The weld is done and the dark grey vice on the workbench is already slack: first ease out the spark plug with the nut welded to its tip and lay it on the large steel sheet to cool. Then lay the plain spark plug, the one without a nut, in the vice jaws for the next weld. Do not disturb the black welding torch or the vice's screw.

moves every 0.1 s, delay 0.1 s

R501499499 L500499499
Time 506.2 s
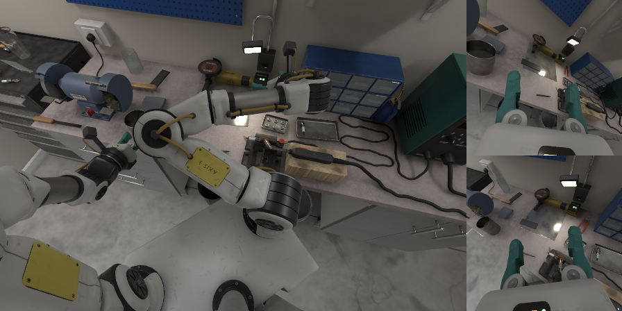C561 R525601366466551579589490545072e466581305 L431624335527529592593468483072e436543249

R499499500499501501500
R497500502497502502500 L501499499
R494501505493505504500
R491501507490507506500
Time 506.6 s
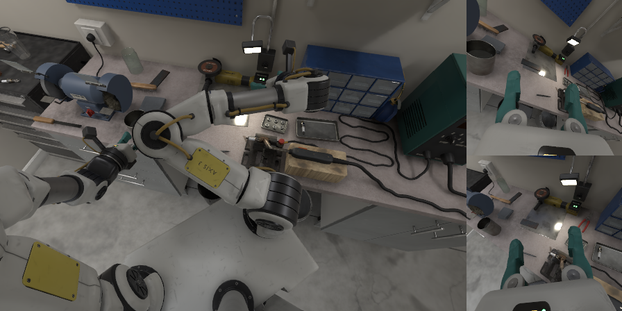C561 R524602367467554577590494542072e466582304 L431624335527529592593468483072e436543249

R488502508489509507500
R487504509488511507500
R486506510487512507500
R485508510486512507495
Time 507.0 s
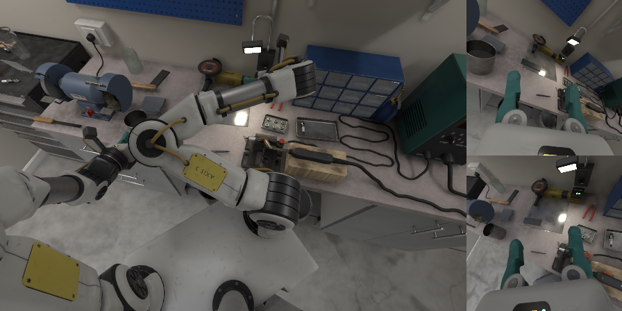C561 R518604371472564571595510529072e463585301 L431624335527529592593468483072e436543249

R486510509487513507500
R487511508488514506491
R487512508488515505500
R487514508488515504495
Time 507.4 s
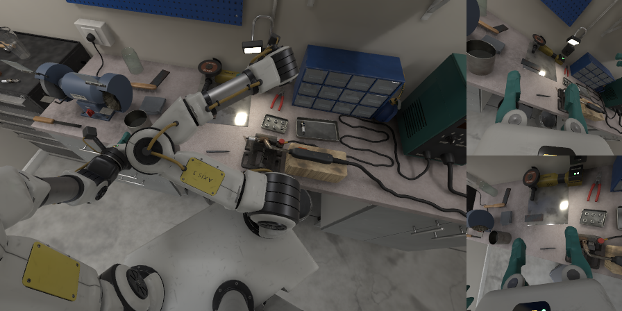C561 R513608375479574564597521507063e461589298 L431624335527529592593468483072e436543249

R487515507489516504500
R488516506489516504496
R489517505490517503500
R490519505491517503496
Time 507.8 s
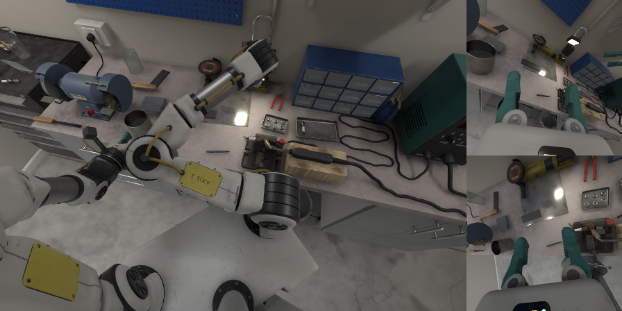C561 R508615378488583555595525482054e459593297 L431624335527529592593468483072e436543249

R491520505491518502500
R491520504491518501496
R492521503492518501500
R493523502493518500496
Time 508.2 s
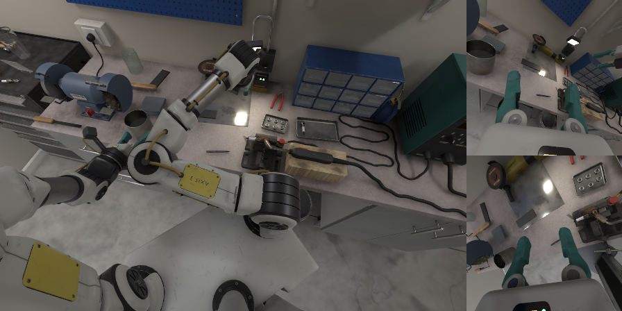C561 R504624380499589546587523456046e458599296 L431624335527529592593468483072e436543249

R495524502494519500500
R496524501494519499496
R497524501495519499500
R498525500495519498496e500520502
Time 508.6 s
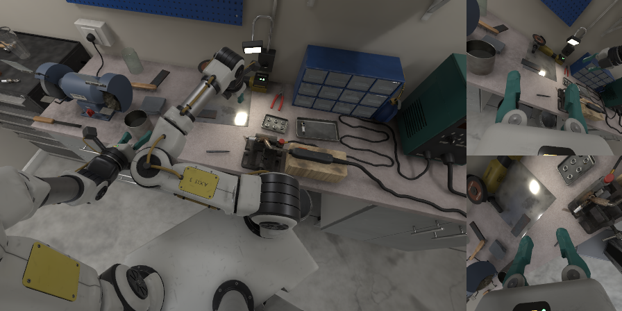C561 R502634381511592537572518433038e458605296 L431624335527529592593468483072e436543249

R499526499496519498500
R500526499497519497496
R501525498498519497500
R503526497498520496500
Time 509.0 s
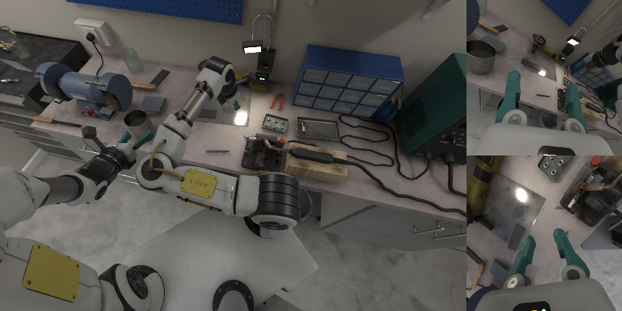C561 R501644381523593527553512416030e458612296 L432624335527529592593468483072e436542249

R504527496498520495500
R505527496499519495497
R506527495500519495500
R507526495501519494500
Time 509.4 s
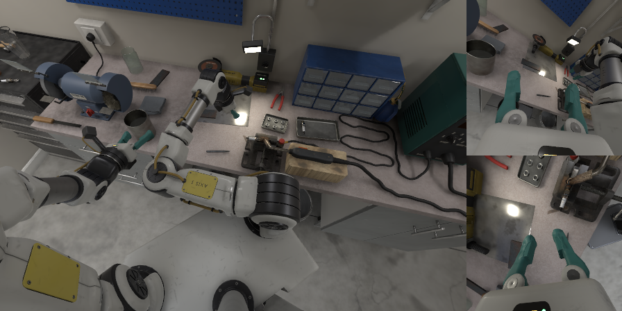C561 R503655380536592518528507404027e459620297 L432624335527529592593468483072e436542249

R508527494501519494500
R510526493502518493500
R511526492502518493500
R511525492503517492500
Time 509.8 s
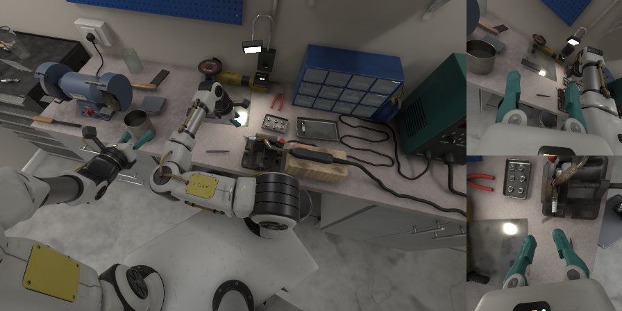C561 R507666377548587509504508400027e461627297 L432624335527529592593468483072e436542249

R512523493503516493500e505511501
R511520493503514494500e503506501
R509515494503511495500e502503502
R507510495502507496500e501502501
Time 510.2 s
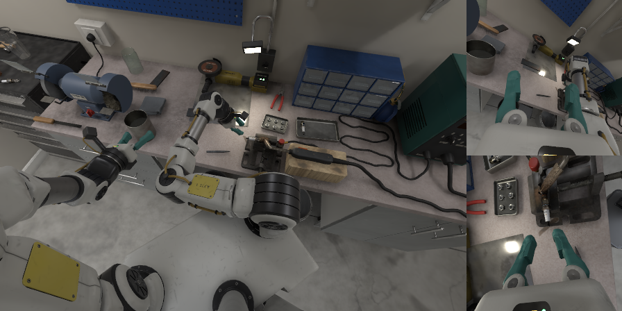C561 R511675375557582502485512402027e463631297 L432624335527529592593468483072e436543249

R504505497501504498500e501501501
R502502498501502499500e500499501
hold
hold
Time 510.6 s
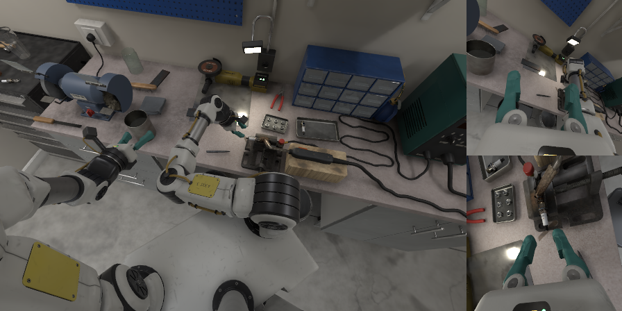C561 R512677374559581500481514403027e463631297 L432624335527529592593468482072e436543249

hold
hold
hold
R501498499
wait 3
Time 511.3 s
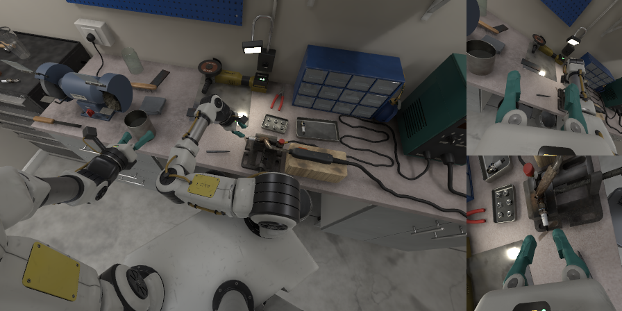C561 R512677374559581500481514403027e463631297 L432624335527529592593468482072e436543249

R504505498
R509512498e501499504
R515519498499501500500e501497507
R518522499
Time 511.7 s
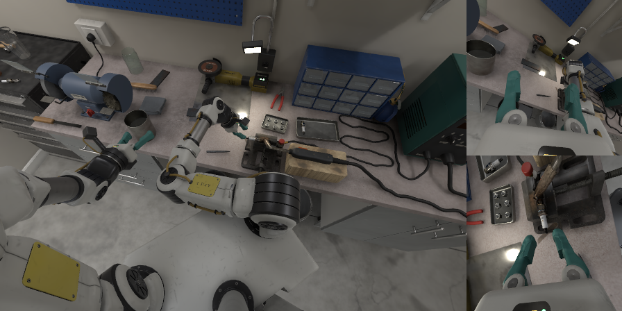C561 R515681374559581499481514403027e463631299 L432624335527529592593468482072e436543249

R518522498500501500500
R516519498
R512515498
R508510499e502500505
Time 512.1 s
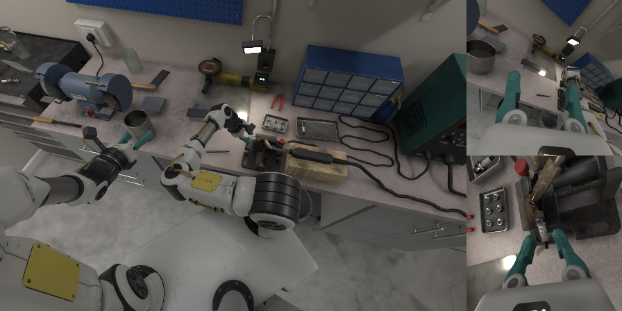C561 R521689374559581499480513403027e465633301 L431624335527529592593468482072e436543249

R504504499e500496504
hold
R501499499
R501499499500500500473
hold
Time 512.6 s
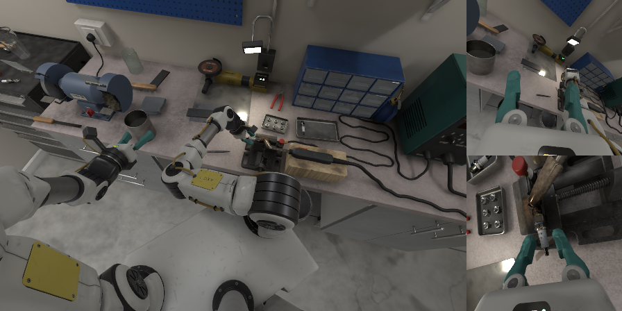C561 R522690374559581499480513403027e465633302 L432624335527529592593468482072e436543249

hold
hold
hold
hold
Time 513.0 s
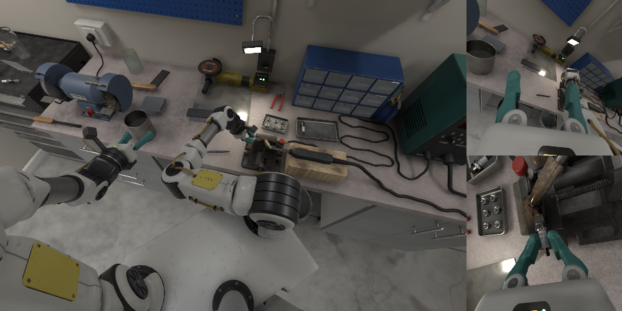C561 R522690374559581499480513403011e465633302 L431624335527529592593468482072e436543249

hold
hold
Re498493503
Re495479508
Re495470513
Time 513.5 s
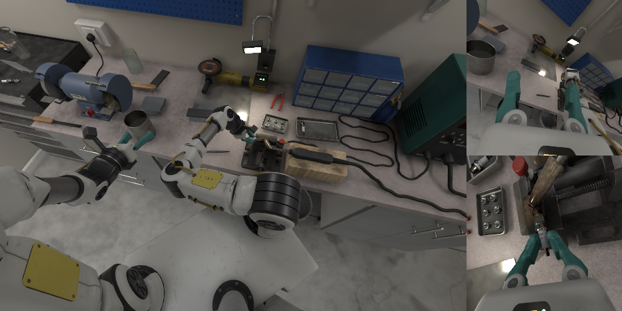C561 R522690374559580499480514403011e464629303 L432624335527529592593468482072e436543249

Re496467513
Re498467513
R500499499502500500500e499473510
R500499499505500500500e498486501
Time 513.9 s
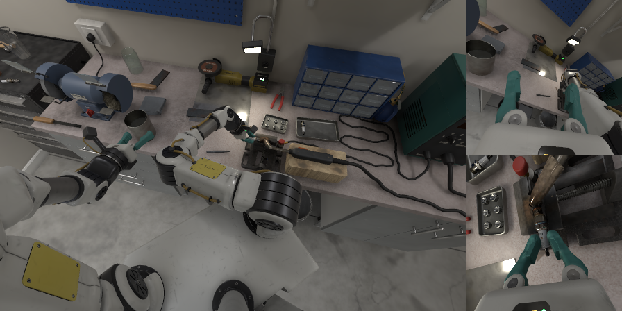C561 R522690374560580500480515403011e463617307 L432624335527529592593468482072e436543249

R500498499508500499500
R500498499512500498500
R500498499515500497500
R499498499518500496500
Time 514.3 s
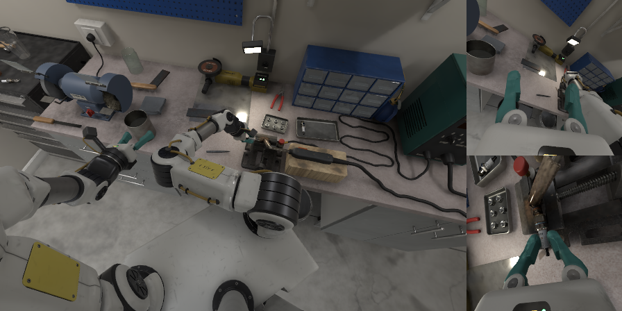C561 R522690374561578512481529406011e461618302 L432624335527529592593468482072e436543249

R499498499519500496500
R499499499519500496500
R499499500518500496500
R499498500517500496500e500518476
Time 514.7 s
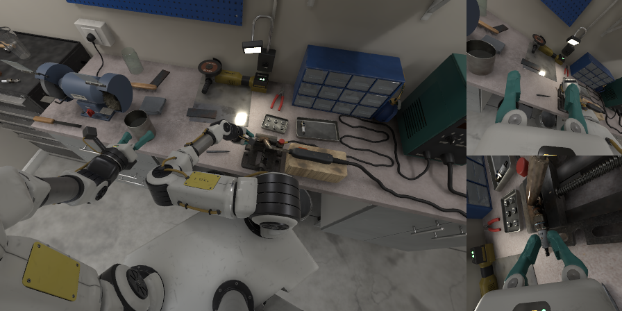C561 R522690374566569531483553417011e459624291 L432624335527529592593468482072e436543249

R496498501514500497500
R492499501509500498500e500506488
R487500502505500499500e500501494
R483500503e499497497
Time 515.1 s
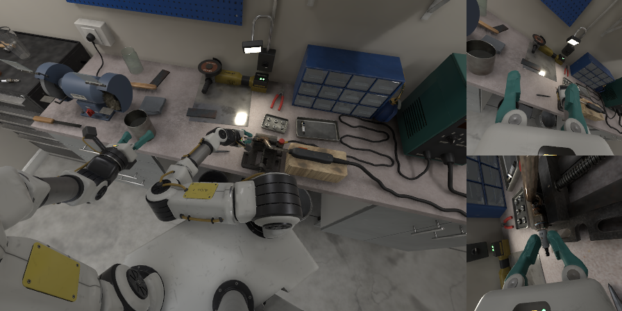C561 R518690375568562540485565426011e459627286 L431624335527529592593468482072e436543249

R480496505499498500500e500500496
R477490506497496499500e499499495
R478482506495492498500
R482477507492488497500
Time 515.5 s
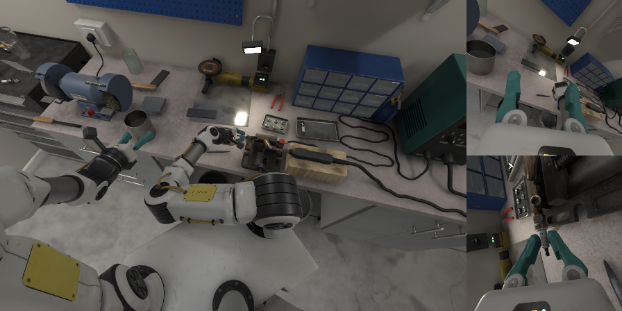C561 R510686377566562542490563423011e459626284 L432624335527529592593468483072e436543249

R488476511490485496500
R492482516490484496500
R494489521490483496500
R495495525490483496500
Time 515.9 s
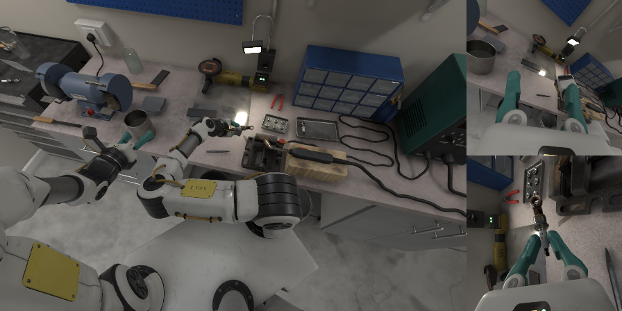C561 R505679383560565546510551415011e457617288 L431624335527529592593468482072e436543249

R496497527489483496500
R496498528489483496500
R496499527490483496500
R496501527490483496500
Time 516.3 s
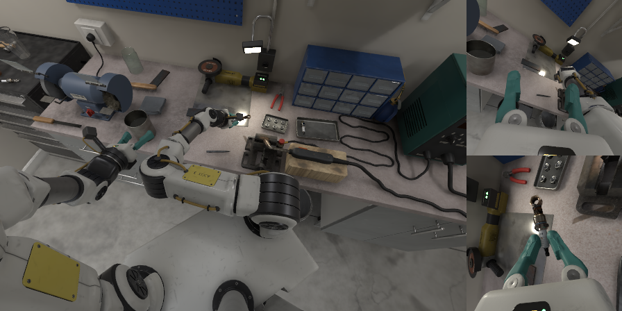C561 R503679394553569549533537413011e459611299 L432624335527529592593468483072e436542249

R496503527490483497500
R496504527489483497500
R497507526489483496500
R497510525490483496500
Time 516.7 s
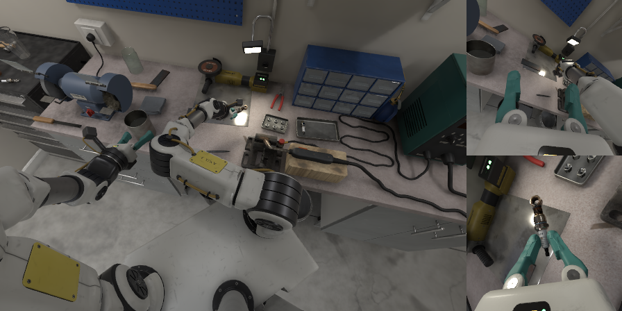C561 R502681405545574550554521419011e463608310 L432624335527529592593468483072e436542249

R497513525490482497500
R496515524490483497500
R497516521490484497500e521504529
R497518517491486497500e520506524
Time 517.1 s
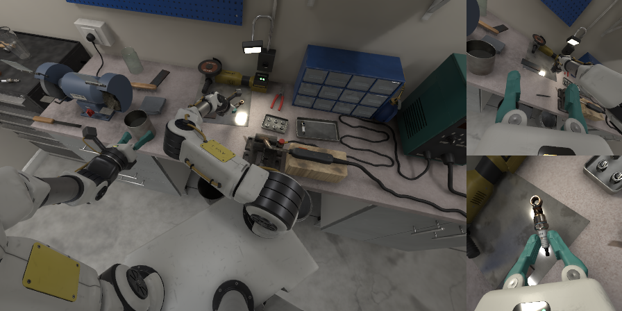C561 R500687415538579548572507431011e471609321 L432624335527529592593468483072e436542249

R498516513493489498500
R498512508495492499500
R499506504497495500500
hold
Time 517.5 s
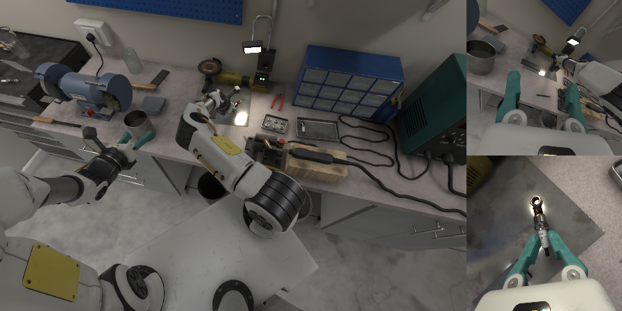C561 R499692419534582546580500440011e476611327 L432624335527529592593468483072e436542248

R500500499
hold
hold
R500505499501500499500
R500510499
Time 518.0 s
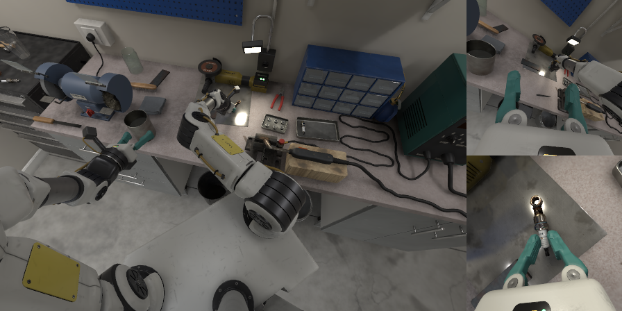C561 R499692420534582546580500441011e476611327 L432624335527529592593468482072e436542249

R500514499
R500513500
R501512499
R500508499501500500516
